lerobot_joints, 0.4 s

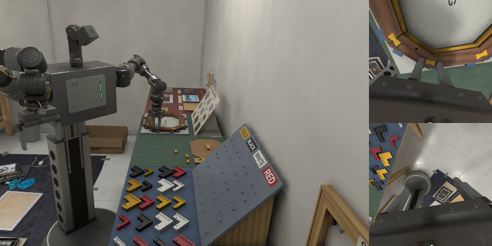R joints 146 46 -132 114 -78 34 148, 450 -374 1172, 0 0 -100, 0 -100 0, 110. L joints 85 131 -120 128 -60 -17 13, 44 566 851, 0 0 -100, 93 37 0, 33. Torso joints 761. Base. Camera 1445 -761 1643, -61 70 -37, 74 67 5
{"right_j1.pos": 146.1, "right_j2.pos": 45.6, "right_j3.pos": -132.2, "right_j4.pos": 113.7, "right_j5.pos": -77.9, "right_j6.pos": 33.9, "right_j7.pos": 147.5, "right_grip.pos": 100, "left_j1.pos": 84.6, "left_j2.pos": 131.5, "left_j3.pos": -119.7, "left_j4.pos": 128.3, "left_j5.pos": -60.2, "left_j6.pos": -17.1, "left_j7.pos": 12.8, "left_grip.pos": 30, "t1.pos": 760.8, "forward.pos": 0.0, "left.pos": 0.0, "turn_left.pos": 0.0}

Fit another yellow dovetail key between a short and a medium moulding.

{"right_j1.pos": 146.2, "right_j2.pos": 45.2, "right_j3.pos": -132.5, "right_j4.pos": 113.2, "right_j5.pos": -77.8, "right_j6.pos": 34.2, "right_j7.pos": 147.2, "right_grip.pos": 100, "left_j1.pos": 81.6, "left_j2.pos": 123.8, "left_j3.pos": -113.9, "left_j4.pos": 134.4, "left_j5.pos": -63.6, "left_j6.pos": -17.6, "left_j7.pos": 18.1, "left_grip.pos": 30, "t1.pos": 758.7, "forward.pos": 0.0, "left.pos": -0.1, "turn_left.pos": 0.0}
